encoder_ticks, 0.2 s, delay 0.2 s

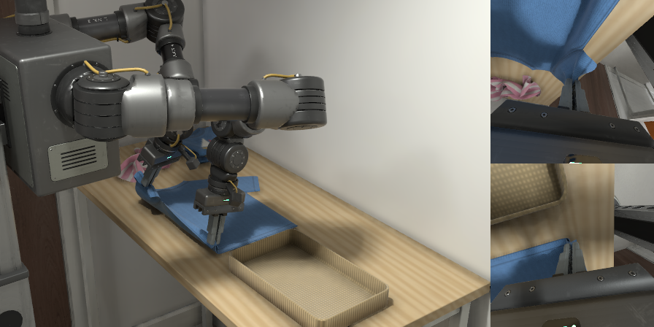R joints 86 21 -117 117 -65 -4 -85, 360 -156 41, -20 0 -98, -98 1 20, 4. L joints 98 -9 -124 111 -72 19 130, 334 111 96, -22 43 -87, -95 -30 9, 4. Torso joints 791. Base. Camera -408 -1358 867, 53 74 -41, 81 -58 0
3030,2283,720,3380,1305,2003,1076,4,3160,1946,638,3308,1225,2261,3528,4,791,0,0,2048

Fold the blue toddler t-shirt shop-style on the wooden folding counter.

3037,2282,727,3300,1301,2102,1004,0,3181,1887,576,3153,1191,2360,3242,0,791,0,0,2048
